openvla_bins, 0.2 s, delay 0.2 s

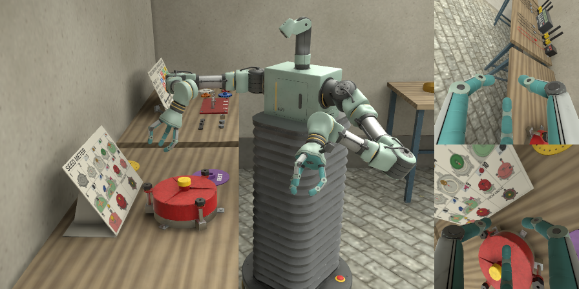R -229 -2 1747, -45 88 14, 80 33 50, 62, tips 0 -39 147, 34 19 147, -34 19 146. L 251 129 1316, -37 81 -45, -52 -59 -63, 48, tips 0 32 147, 28 -16 147, -28 -15 147. Base. Camera 844, -3 -93 -37

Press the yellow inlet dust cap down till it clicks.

111 113 153 128 111 147 111 128 128 128 128 128 128 128 128 128 128 128 128 128 128 128 87 128 128 128 128 128 128 128 128 128 128 128 128
